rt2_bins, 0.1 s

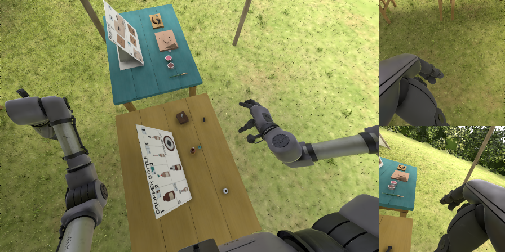R 400 -306 358, 38 17 -91, 88 -38 29, 96, tips 15 -12 123, 26 105 124, 5 106 125, -16 106 122, -40 102 103. L 612 446 342, 49 -18 -85, 32 -87 37, 96, tips 15 12 123, 26 -105 124, 5 -106 125, -16 -106 122, -40 -102 103. Base. Camera 214 -16 925, 35 -10 -93, -28 -96 0

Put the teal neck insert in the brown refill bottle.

0 128 128 128 128 128 128 0 128 128 128 128 128 128 128 128 128 128 128 128 128 128 128 128 128 128 128 128 128 0 128 128 128 128 128 128 128 128 128 128 128 128 128 128 128 128 127 128
